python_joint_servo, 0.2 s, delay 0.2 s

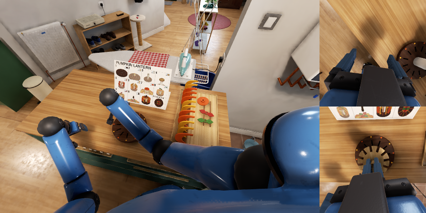R joints -34 32 88 -17 -108 48, 580 41 1056, 32 -13 -94, -37 -93 0, 11. L joints 12 11 115 0 -104 0, 537 313 1029, 37 8 -93, 21 -98 0, 94. Torso joints 764. Base. Camera 101 -22 1681, 57 -18 -80, -30 -95 0
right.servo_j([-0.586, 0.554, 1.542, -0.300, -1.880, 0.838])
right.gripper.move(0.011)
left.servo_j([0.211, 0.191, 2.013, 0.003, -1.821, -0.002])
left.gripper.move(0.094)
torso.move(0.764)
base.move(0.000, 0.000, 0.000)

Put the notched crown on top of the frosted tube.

right.servo_j([-0.586, 0.539, 1.519, -0.296, -1.844, 0.849])
right.gripper.move(0.000)
